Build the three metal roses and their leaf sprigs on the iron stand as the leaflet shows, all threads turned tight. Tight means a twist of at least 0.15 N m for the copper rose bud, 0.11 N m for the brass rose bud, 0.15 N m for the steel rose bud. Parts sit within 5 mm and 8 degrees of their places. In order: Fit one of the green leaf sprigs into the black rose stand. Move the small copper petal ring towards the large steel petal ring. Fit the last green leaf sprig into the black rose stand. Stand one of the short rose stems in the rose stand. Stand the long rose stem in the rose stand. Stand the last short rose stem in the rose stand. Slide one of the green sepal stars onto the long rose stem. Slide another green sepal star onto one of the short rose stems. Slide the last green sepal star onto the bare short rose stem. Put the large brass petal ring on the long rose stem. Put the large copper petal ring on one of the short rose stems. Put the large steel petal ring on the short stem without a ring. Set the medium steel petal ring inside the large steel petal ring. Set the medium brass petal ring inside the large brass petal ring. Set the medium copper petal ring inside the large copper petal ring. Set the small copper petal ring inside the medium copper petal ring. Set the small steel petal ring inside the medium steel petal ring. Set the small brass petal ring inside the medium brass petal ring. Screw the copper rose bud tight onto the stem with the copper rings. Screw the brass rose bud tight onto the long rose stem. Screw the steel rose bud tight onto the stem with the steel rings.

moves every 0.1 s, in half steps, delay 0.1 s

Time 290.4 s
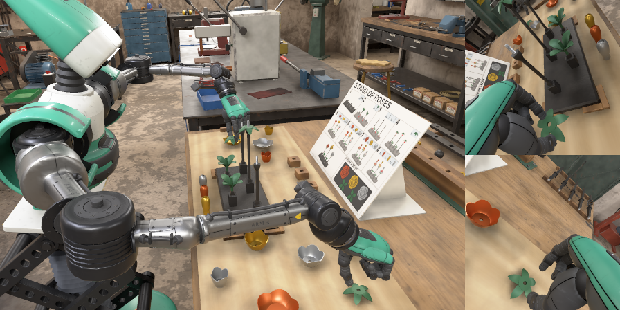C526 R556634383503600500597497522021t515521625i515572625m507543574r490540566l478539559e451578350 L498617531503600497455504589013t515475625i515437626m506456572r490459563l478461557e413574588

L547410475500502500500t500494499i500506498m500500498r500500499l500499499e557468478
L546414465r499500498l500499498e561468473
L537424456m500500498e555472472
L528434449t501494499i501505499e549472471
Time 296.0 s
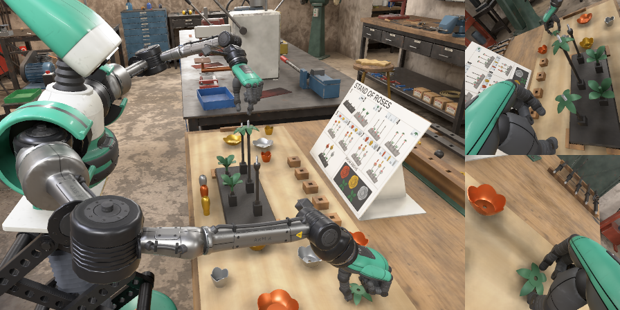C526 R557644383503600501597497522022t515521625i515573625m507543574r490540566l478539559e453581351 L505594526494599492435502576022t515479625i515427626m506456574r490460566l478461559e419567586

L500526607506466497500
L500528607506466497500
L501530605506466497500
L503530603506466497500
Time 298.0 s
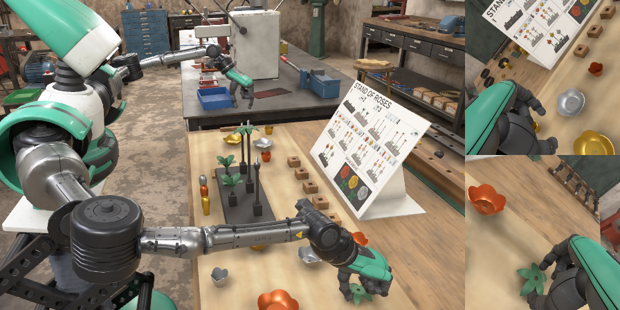C526 R557644383503600501597497522022t515521624i515573625m507543574r490540566l478539559e453581351 L505608576501600499404501529022t515479625i515427626m506456574r490460566l478461559e400573590

Rt500505500i500495500
hold
Rt500506500i500495500
Rt500507500i500495500
Ri500495500
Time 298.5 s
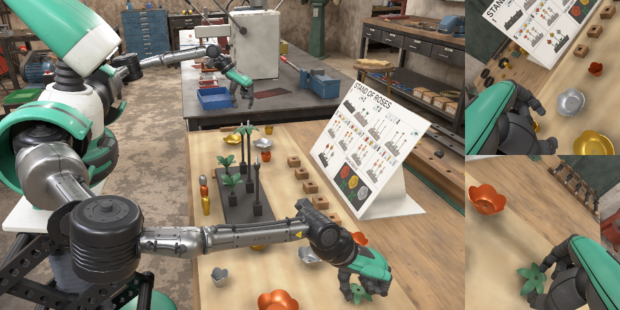C526 R557644383503600501597497522018t515523625i515567626m507543574r490540566l478539559e453581351 L505608576501600499404501529022t515479625i515427626m506456574r490460566l478461559e400573590

Rt500505499i500498500
Rt500510498i500495499m500500498r500500498l501500499
Rm500500497r500500497l501501498
Rm500500497l501500497
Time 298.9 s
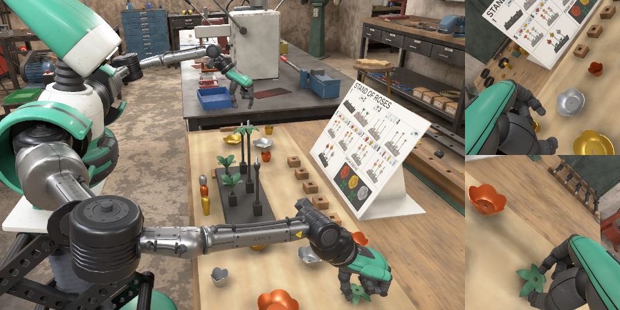C526 R557644383503600501597497522015t515524625i515563625m507544572r490540564l479539558e453581351 L505608576501600499404501529022t515479625i515427626m506456574r490460566l478461559e400573590

Rm500500497r500501498l500500498
Rr500501498l500501498
Ri501496499m500500498
R500500500
R500492500
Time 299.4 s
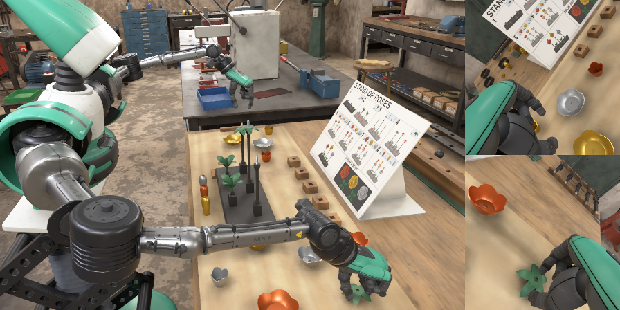C526 R557644383503600501597497523014t515525625i516563625m507544569r490541561l479540555e452581351 L505608577501600499404501529022t515479625i515427626m506456574r490460566l478461559e400573590

R500482502
R500470504 L500500500
R493466511500498500500
R486462521500498500500
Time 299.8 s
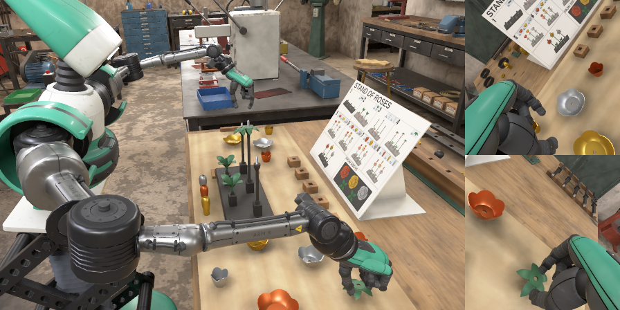C526 R556639384503600500597497523013t514527625i516564626m507544568r491541561l479540555e452579350 L505608576501600499404501529022t515479625i515427626m506456574r490460566l478461559e400573590

R481458530
R476456538500498500500
R471454545500496500500
R466448551500496500500
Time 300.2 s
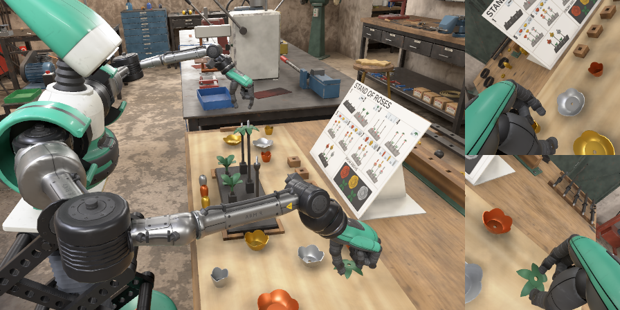C526 R551630391504600500597496524012t514527625i516564626m507544568r491541561l479540555e449577348 L505608576501600499404501529022t515479625i515427626m506456574r490460566l478461559e400573590

R461444558500494500500t501506499r499500499
R459440564500492502500
R456440568500488502500
R456438574500486500500e500478500
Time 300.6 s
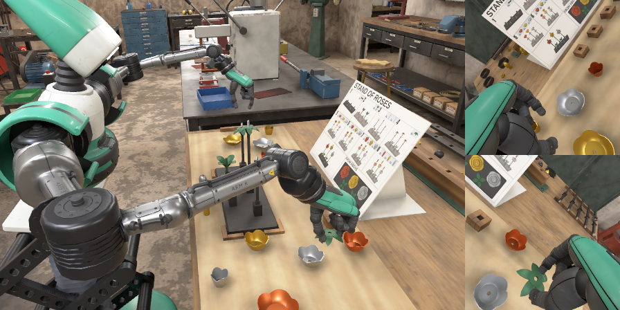C526 R543618404504600500595496530012t515527625i516564626m507544568r490541561l479540555e448574347 L505608576501600499404501529022t515479625i515427626m506456574r490460566l478461559e400573590

R454440573500484500500
R452440573500482502500
R451440575502480502500
R451442575502480502500
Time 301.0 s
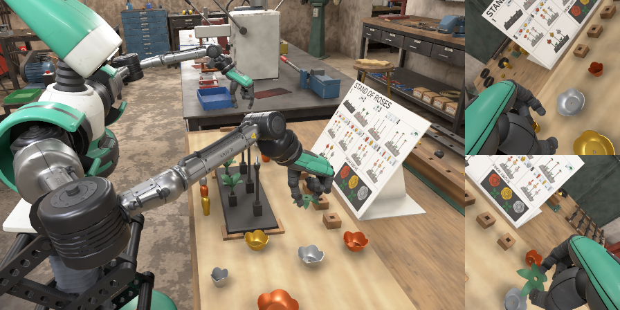C526 R533606419504600501591496541012t515527625i516564626m507544568r490541561l479540555e449570348 L505608576501600499404501529022t515479625i515427626m506456574r490460566l478461559e400573590

R454446573500478502500
R456452570500478500500
R459456566500478500500e516478516
R461464560500478500500
